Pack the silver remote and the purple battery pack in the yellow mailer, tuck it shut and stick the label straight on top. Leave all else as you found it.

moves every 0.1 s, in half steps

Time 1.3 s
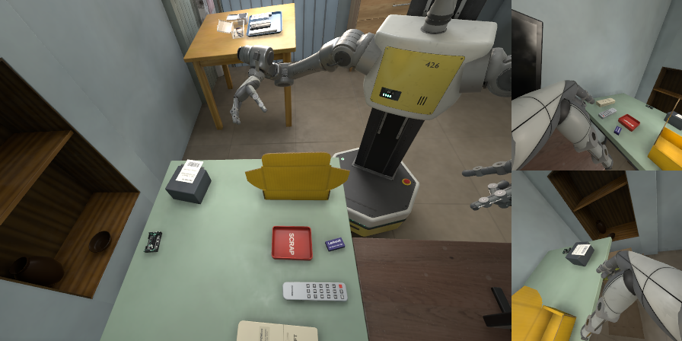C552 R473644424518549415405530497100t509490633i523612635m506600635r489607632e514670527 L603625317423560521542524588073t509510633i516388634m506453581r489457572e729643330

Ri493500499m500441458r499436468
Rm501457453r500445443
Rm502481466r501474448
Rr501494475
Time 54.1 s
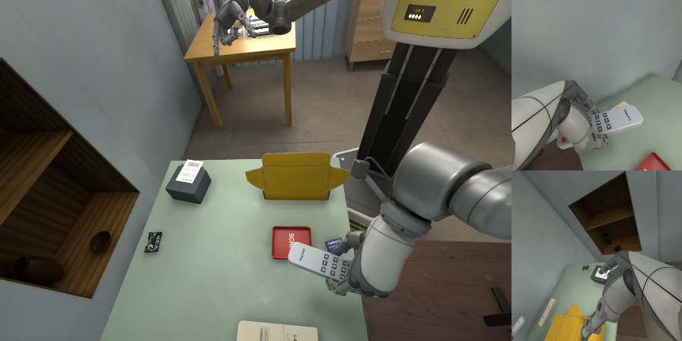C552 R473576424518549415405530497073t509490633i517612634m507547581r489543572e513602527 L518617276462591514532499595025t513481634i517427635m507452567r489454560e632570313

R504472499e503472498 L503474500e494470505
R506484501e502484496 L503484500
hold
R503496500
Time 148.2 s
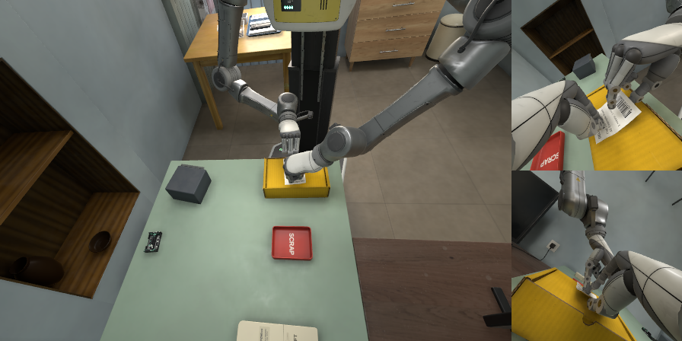C552 R511658374496569428496428431012t515529634i517568636m507548577r489544569e448638485 L510661359496599511600505494000t518455633i518446635m507452568r489453560e600555360

R499498506m499500502 Lt504469485
R500498510t500498500m499500502 Lt504469485
R500498513t500499500 Lt504469485
R501498514m500500502 Lt504470485
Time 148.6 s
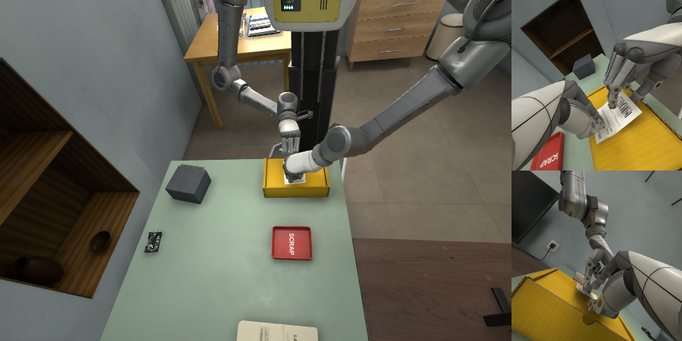C552 R511659375496569428496428431012t515530634i517568636m506548579r489544571e448638486 L510661359496599511600505493000t518454633i518445635m507452568r489453560e600555360

R501498514t500499501 Lt504470485
R501496517t500499501 Lt504470485
R501496517t500501501 Lt504470485
R500500510t500503500 Lt504470485
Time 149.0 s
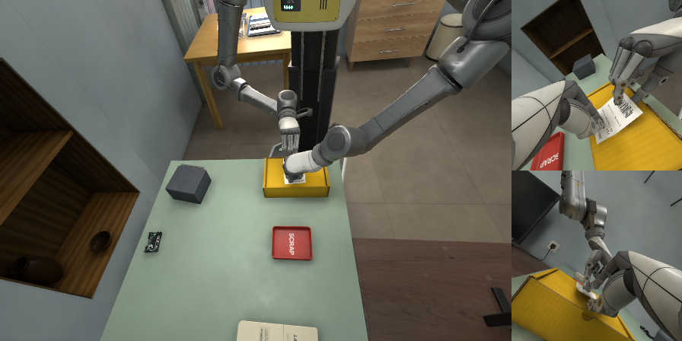C552 R511658378496569428496428431012t515529635i517568636m507548580r489544571e447638488 L510661359496599511600505493000t518454633i518445635m507452568r489453560e600555360

R500500507t501503500 Lt504470485
R500500510 Lt504470485
R500500510 Lt504470485
R500500510 Lt504470485
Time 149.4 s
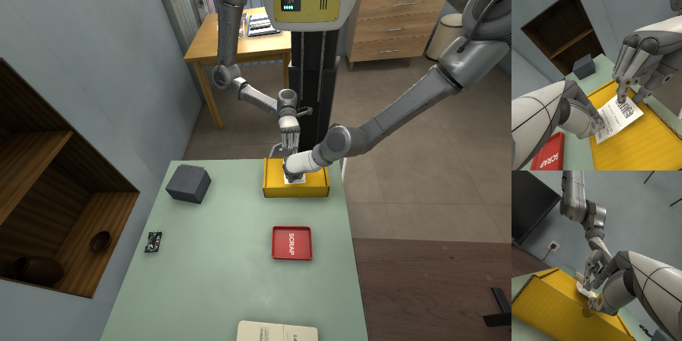C552 R511658380496569428496428431010t515532635i517568636m507548580r489544571e447638490 L510661359496599511600505493000t518454633i518445635m507452568r489453560e600555360

R500498510 Lt504470485
R500500510 Lt504470485
R500500510e493498500 Lt504470485
R499500511 Lt504470485
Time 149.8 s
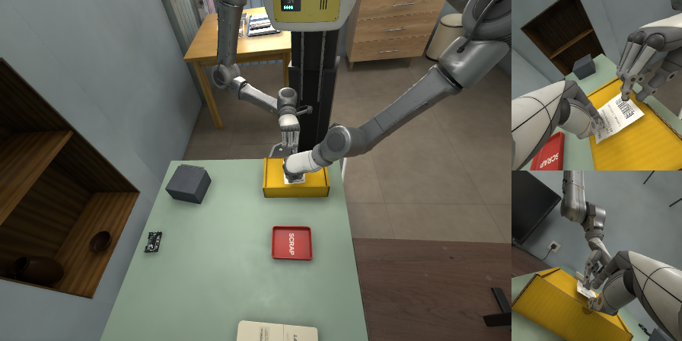C552 R511658382496569428496428431010t515532635i517568636m507548580r489544571e447638491 L510661359496599511600505493000t518454633i518445635m507452568r489453560e600555360

R499500511 Lt504470485
R500500513 Lt504470485
R500498510 Lt504470485
Lt504470485
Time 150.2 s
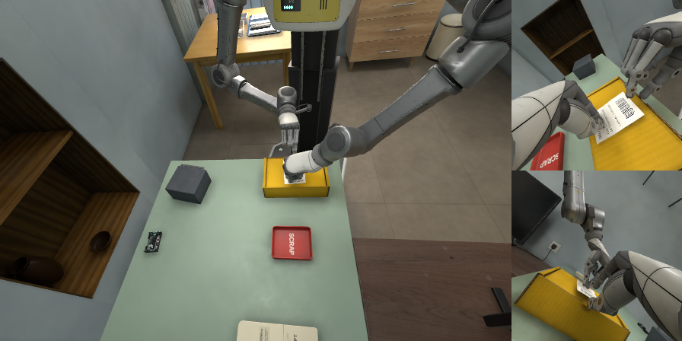C552 R511658384496569428496428431010t515532635i517568636m507548580r489544571e446638492 L510661359496599511600505493000t518454633i518445635m507452568r489453560e600555360

Lt504470485
R500500500 Lt504470485
Lt504470485
Lt504470485
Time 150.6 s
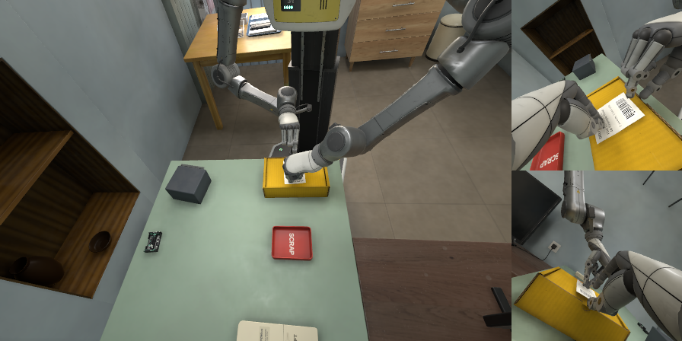C552 R511658384496569428496428431010t515532635i517568636m507548580r489544571e446638492 L510661359496599511600505493000t518454633i518445635m507452568r489453560e600555360

Lt504470485
R500500500 Lt504470485
Lt504470485
R500500500 Lt504470485
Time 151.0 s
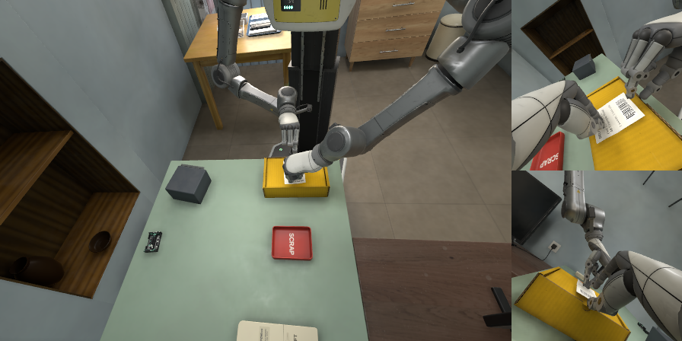C552 R511658384496569428496428431010t515532635i517568636m507548580r489544571e446638492 L510661359496599511600505493000t518454633i518445635m507452568r489453560e600555360

Lt504470485
Lt504470485
R498496504i499501500 L501510502t504470485
R492482519t500499500i499502500 L501498502t504470485
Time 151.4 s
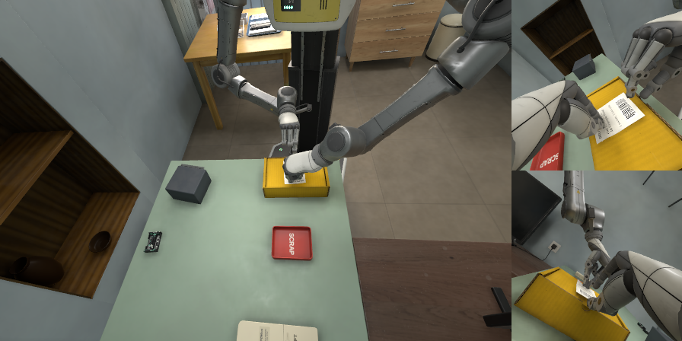C552 R511658384496570428496428431010t515532635i517569636m507548580r489544571e446638493 L510661359496599511600505493000t518454633i518445635m507452568r489453560e600555360

R480466533i499501500 L501488504t504470485
R456454534t500496500i500504500m500499500 L499480518t504470485
R432450530t499493500i500507500e436472529 L497478535t504469485
R421448525t499491499i500510500e427464526 L496494541t504469485
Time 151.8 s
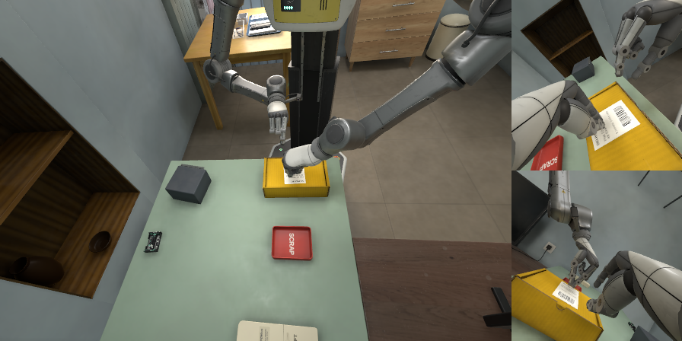C552 R500648391496570428496428430017t515527635i517574636m507547580r489544571e437634500 L509658364496599511600505493000t518455633i518445635m507452568r489453560e602552360

R420448524t499489499i500511500e428460528 L496512534t504469485
R420450521t498489500i500511500e431458528 L497522520t504469485
R427452521t499490500i500509500e437456526 L500522507t504469484
R457470513t499494500i500506500 L502516503t505477489i505525487m500499497r500499498
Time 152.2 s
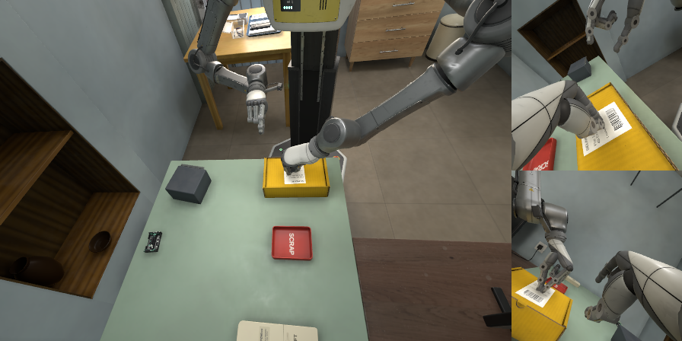C552 R484637395497570428496428430036t513515634i516587636m507547580r489544571e422625506 L509661367496599511600505493000t518454634i518445635m507451568r489453560e602556360

R486490505 Lt503486494i503517493
Lt501495497i502508497r500499498
L501508502500500500500t503485493i503519492m500500501r499500500
L501498502t506473486i505531483m500501502r500501501
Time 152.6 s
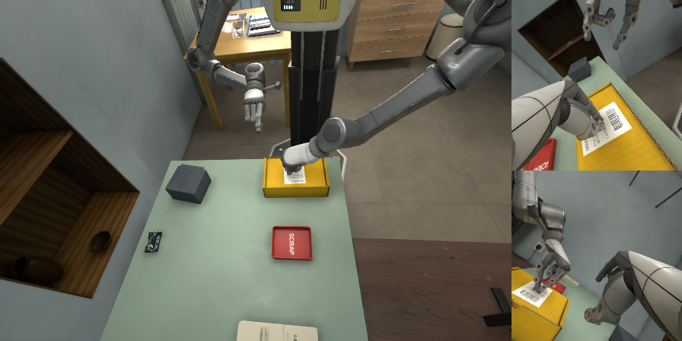C552 R483637395496570428496428431038t512513634i516588636m507547580r489544571e420624507 L509662367496599510600505493000t518455633i519445635m507451566r489453559e602557360

R501500502 L504486505t506470485i506532482
L502478519
L504480535
L505496542t506470485i507532482
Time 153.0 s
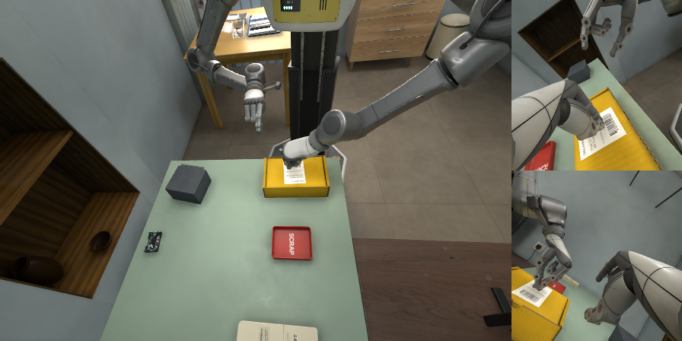C552 R483637395496569428496428431038t512513634i516588636m507547580r489544571e421624507 L509658372496599510600505494000t518455633i518446635m507452567r489454560e604555360

L502512536t504469485
L500522520t504469485
L500524507t504469485
L501516502t505474487i506529484m500499499r500499500
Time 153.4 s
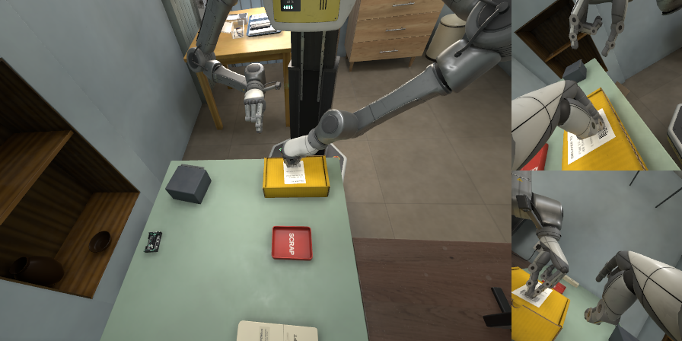C552 R483637395496569428496428431038t512513634i516588636m507547580r489544571e421624507 L509662375496599510600505493000t518454633i518445635m507452567r489454560e604559361

Lr500499499
L501510502t506471485i507532482
Lt504469485i507533482m500500501r499500500
Lt504469485r500500501
Lt504469485
